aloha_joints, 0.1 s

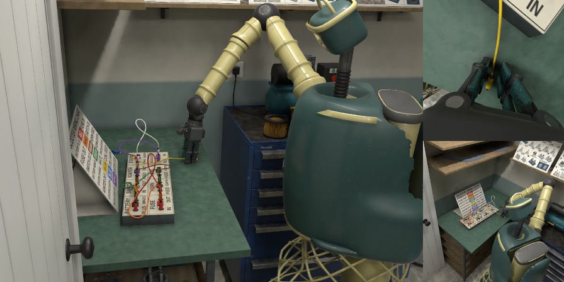R joints 145 38 13 127 -71 -34 18, 603 -290 23, 11 8 -99, 56 -83 0, 26. Torso joints 594. Base. Camera 211 1372 813, 16 -91 -38, -98 -19 4
[2.531, 0.666, 0.221, 2.210, -1.247, -0.601, 0.315, 0.23, 0.594, 0.000, 0.000, 0.000]

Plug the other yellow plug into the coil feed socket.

[2.532, 0.667, 0.222, 2.209, -1.245, -0.603, 0.312, 0.07, 0.595, 0.000, 0.000, 0.000]
